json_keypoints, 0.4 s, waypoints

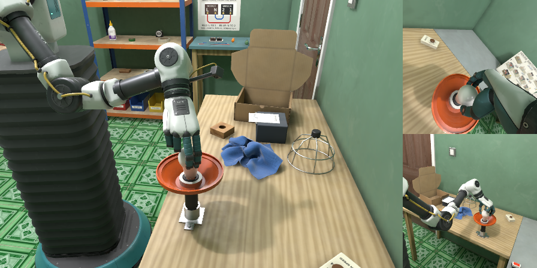R 496 -487 194, 0 0 -100, 14 -99 0, 49, tips 15 15 124, 24 79 125, 6 79 125, -10 41 57, -22 41 51. Base. Camera 497 -1055 574, 4 87 -49, 100 -6 -1
{"arm": {"points": [496.3, -487.1, 313.8, 491.5, -452.8, 193.9, 501.4, -520.9, 193.7], "thumb": [14.9, 15.0, 124.4], "index": [24.3, 78.7, 125.1], "middle": [6.2, 78.9, 125.5], "ring": [-9.6, 41.5, 56.7], "little": [-21.6, 41.1, 51.5]}, "base": [0.0, 0.0, 0.000]}

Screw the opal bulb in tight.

{"arm": {"points": [496.2, -488.0, 315.7, 475.2, -455.2, 195.7, 517.0, -520.7, 195.7], "thumb": [15.0, 11.4, 124.5], "index": [24.6, 84.0, 125.2], "middle": [6.2, 83.2, 125.7], "ring": [-9.6, 40.5, 57.7], "little": [-21.0, 40.4, 52.1]}, "base": [0.2, -0.1, 0.001]}
